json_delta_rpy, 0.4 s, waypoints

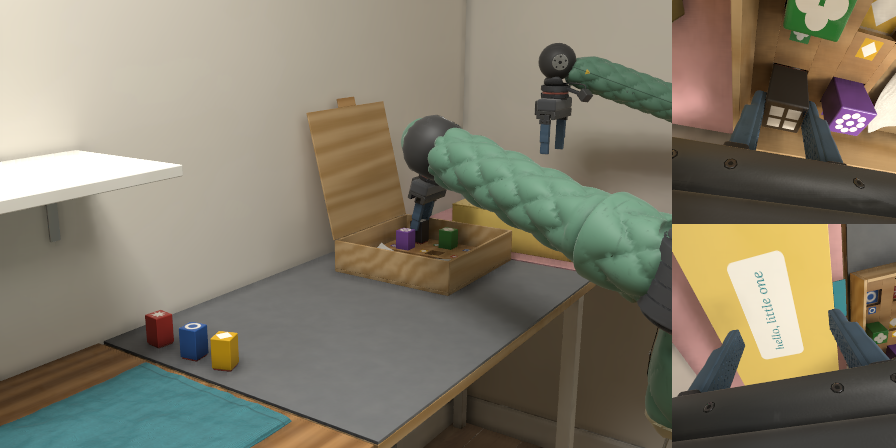R 606 -568 263, 0 0 -100, 0 100 0, 84. L 869 -375 69, 26 0 -97, 0 100 0, 35. Base. Camera -120 1277 564, 59 -77 -25, -80 -60 -1

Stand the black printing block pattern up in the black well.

{"right": {"position": {"x": -0.2, "y": -0.2, "z": 0.0}}, "left": {"position": {"x": 0.3, "y": 0.0, "z": -8.7}, "grip": 0.25}}
